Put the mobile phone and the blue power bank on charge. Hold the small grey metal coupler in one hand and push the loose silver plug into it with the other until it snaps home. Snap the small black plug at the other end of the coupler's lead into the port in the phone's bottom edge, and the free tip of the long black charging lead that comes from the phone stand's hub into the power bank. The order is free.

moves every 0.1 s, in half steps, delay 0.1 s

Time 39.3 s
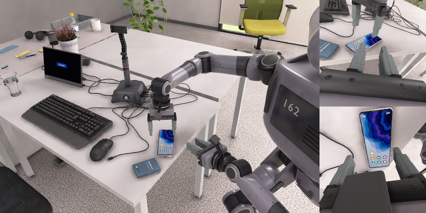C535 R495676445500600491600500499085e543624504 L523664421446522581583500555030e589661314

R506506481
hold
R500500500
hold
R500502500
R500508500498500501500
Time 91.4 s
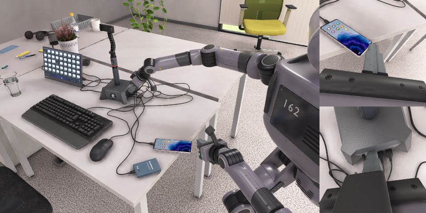C535 R451678538444579527544500590000e551619512 L531673432469543585594500534000e577650318

R470498507504504511500
hold
hold
hold
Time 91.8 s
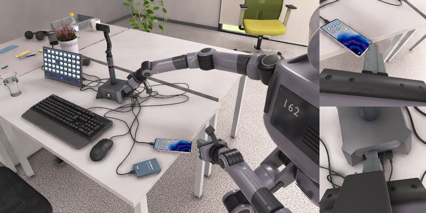C535 R446677539440574531547500588000e548621509 L531673432469543585594500534000e577650318

hold
R503492501
R508484499500502500500
R518470498499502496500
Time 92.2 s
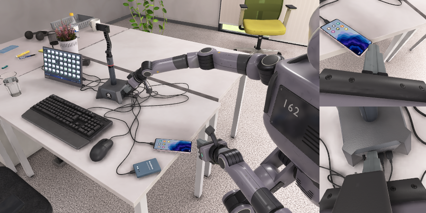C535 R446676539440574531547500588000e548621509 L531673432469543585594500534000e577650318

R526454495497502492500
R528440494495504491500
R525432493494504489500
R521430494493504488500
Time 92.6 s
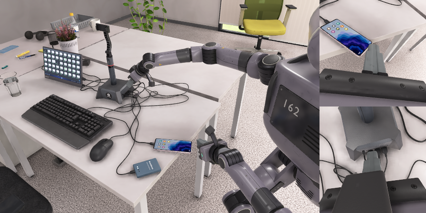C535 R451666538445577531549500587000e552616513 L531673432469543585594500534000e577650318

R519434495493504488500
R517448494495504491500
R511464496496504495500
R506482500
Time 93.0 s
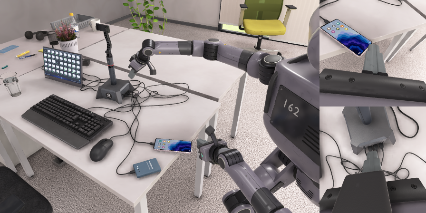C535 R456654537451582529551500586000e554613515 L531673432469543585594500534000e577650318

hold
hold
hold
R508498476496508495500
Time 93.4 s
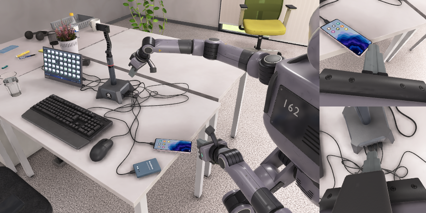C535 R456652537452583529552500585000e554612515 L531673432469543585594500534000e577650318

R519496448492516490500
R527492424491522486500
R535490415490526485500
R530490421489526487500
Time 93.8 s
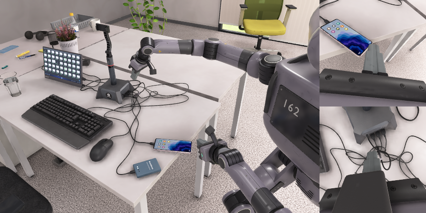C535 R461651526462588530562500579000e553612514 L531673432469543585594500534000e577650318

R523494436490526489540
R514498463485538501540
R505500485482556515540
R502500499475576524540 L500500500
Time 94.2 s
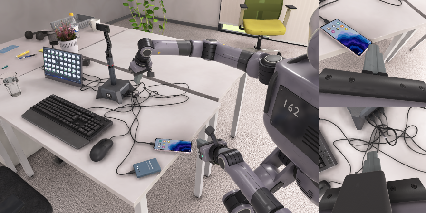C535 R465650514471591529579505561000e550612512 L531673432469543585594500534000e577650318

R500500500472590529540
R500500500471596530540
R500500500471594530540
R500500500474584529530
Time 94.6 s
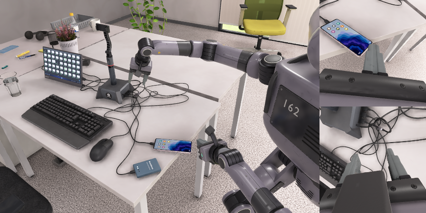C535 R465650514472592528595530499072e550612512 L531673432469543585594500534000e577650318

R499502498479570523500
R503504490486546514500
R509508479491526505500
R520514461490520502500
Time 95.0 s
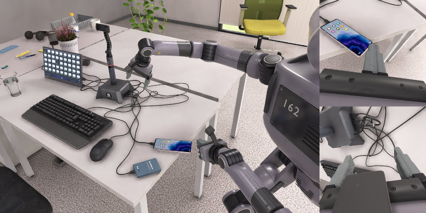C535 R465651513472592528581538455088e550613512 L531673432469543585594500534000e577650318

R527518445485524501500e507494506
R531522433484530502500e506498504
R531524429484532502500
R532526426484532502500
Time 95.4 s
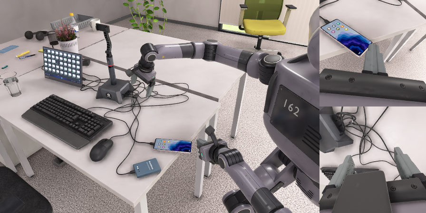C535 R471655501476594524570534437088e551613513 L531673432469543585594500534000e577650318

R532524426482532502500
R532526426482534502500
R532526426482534502500
R531528427482532504500
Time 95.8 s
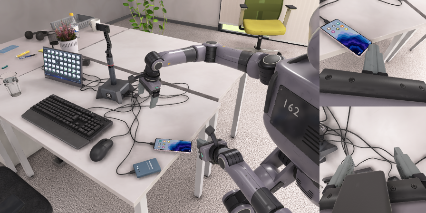C535 R478660486479596517552526419088e551615513 L531673432469543585594500534000e577650318

R531528427483532506500
R531530427484534508500
R529532428485534510500
R529534428485532512500
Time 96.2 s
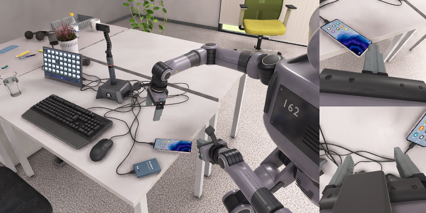C535 R485666471477597511530517406088e551617512 L531673432469543585594500534000e577650318

R529534428485532512500
R529534428485534512500
R529532428485534512500
R526532433487532511500
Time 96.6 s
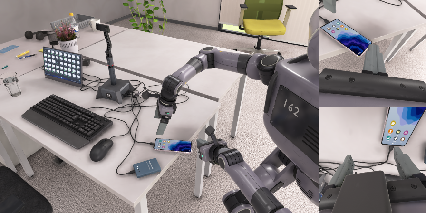C535 R491673456471596507506509401088e549621510 L531673432469543585594500534000e577650318

R524528438489528510500e482518479
R519522453490522508500
R512514470493514505500
R506508487
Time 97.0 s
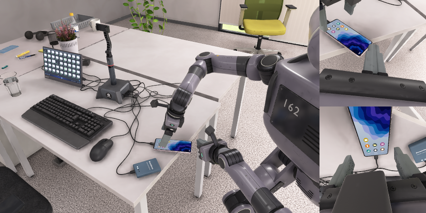C535 R496679444466594505487501401088e546625506 L531673432469543585594500534000e577650318

R502502495500502500500
hold
hold
R500510500500502500500
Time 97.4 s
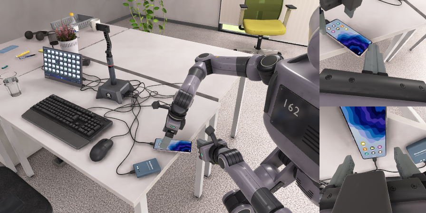C535 R496679443466594505486500401088e545626505 L531673432469543585594500534000e577650318

R503520501
R503530501500504500500
R503532501
R502528499
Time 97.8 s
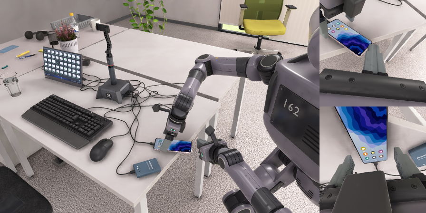C535 R497684443466594506483500401088e545627505 L531673432469543585594500534000e577650318

R500518500
R500508500
hold
hold
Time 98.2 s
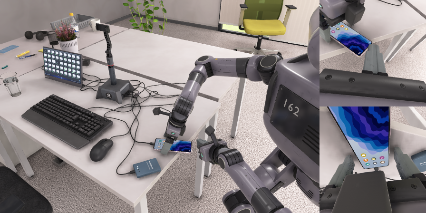C535 R497687443466594506483500401088e546628504 L531673432469543585594500534000e577650318

R500500500500500500460
R500500500500500500460
R500500500500500500460
R500500500500500500460
R500500500500500500490
R500500500500500500490
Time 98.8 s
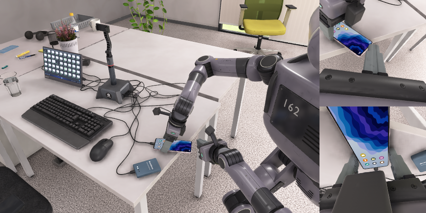C535 R497687443466594506483500401067e546628504 L531673432469543585594500534000e577650318

R500500500500500500490
hold
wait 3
R498500501500494500500
R496500501500486500500
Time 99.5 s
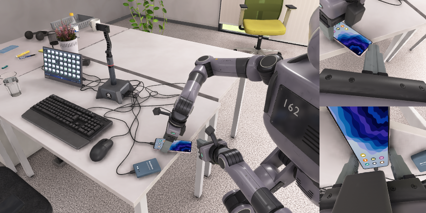C535 R497687443466594506484500401067e546628504 L531673432469543585594500534000e577650318

R494500502499476498500
R493500505499466498500
R493500505500462500500
R493500505500460500500
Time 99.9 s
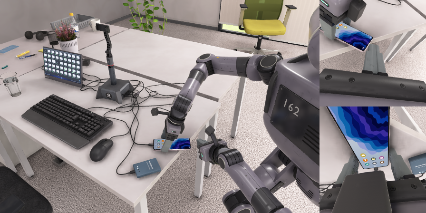C535 R496687444466594499503500400067e547627507 L531673432469543585594500534000e577650318

R493498505499460498500
R491498505499460498500
R495500504500460500500
R497500503500460500500
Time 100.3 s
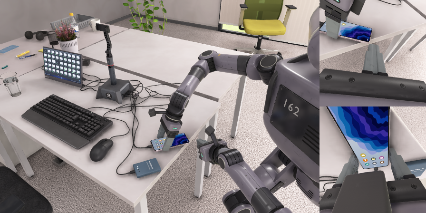C535 R494687445468594489531500405067e550625510 L531673432469543585594500534000e577650318

R499500503500460500500
R499500503499460498500
R501500502499460498500
R501500502499460498500
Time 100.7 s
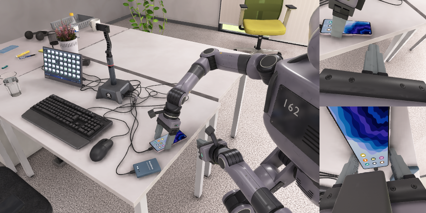C535 R494687445472594480557500418067e552623512 L531673432469543585594500534000e577650318

R503500501500460500500
R503500501500460500500
R506500498500460500500
R509500497499460498500
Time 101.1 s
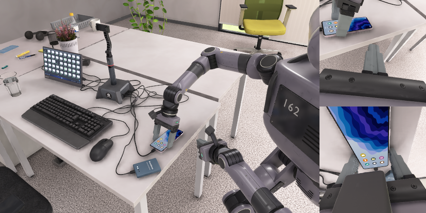C535 R494687445478594473578500437067e553622513 L531673432469543585594500534000e577650318

R511500494501460497500
R512500493502460499500
R512500493500460500500
R513500495500460500500
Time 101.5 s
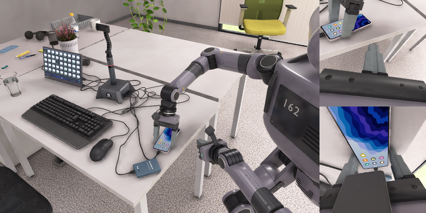C535 R496687444487594468593500462067e553622512 L531673432469543585594500534000e577650318

R512500493499460498500
R512500493501460497500
R512500493502460499500
R511500496500462500500e488498492
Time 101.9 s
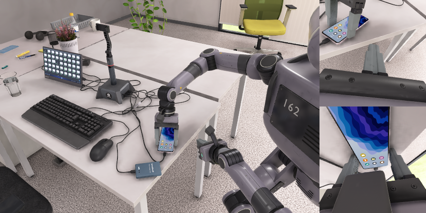C535 R499687443497594466599500490067e551623511 L531673432469543585594500534000e577650318

R508500499500472500500
hold
R495500504502508499500
R488502509502522499500
